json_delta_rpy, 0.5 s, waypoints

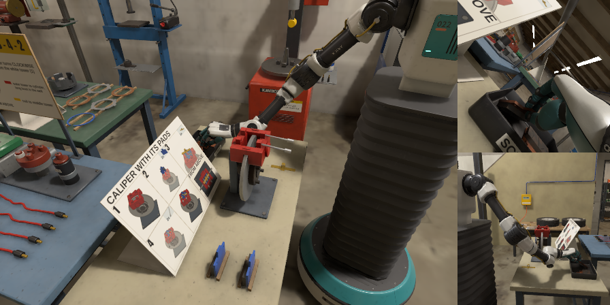R 301 -700 827, 22 -67 -71, 50 -55 67, 1, tips 15 37 125, 23 52 125, 6 53 125, -10 43 56, -22 42 51. Base. Camera 1016 -62 1490, -65 -46 -60, -56 83 -4

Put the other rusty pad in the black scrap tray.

{"arm": {"position": {"x": -0.1, "y": -0.3, "z": -0.5}, "rotation": {"roll": 0.1, "pitch": 0.0, "yaw": 0.0}, "grip": 0.26, "thumb": {"thumb_x": -0.3, "thumb_y": -12.5, "thumb_z": -0.8}, "index": {"index_x": 0.0, "index_y": 13.2, "index_z": -0.3}, "middle": {"middle_x": 0.0, "middle_y": 12.6, "middle_z": -0.2}, "ring": {"ring_x": 0.0, "ring_y": -2.5, "ring_z": 3.6}, "little": {"little_x": 1.0, "little_y": -2.5, "little_z": 3.6}}}
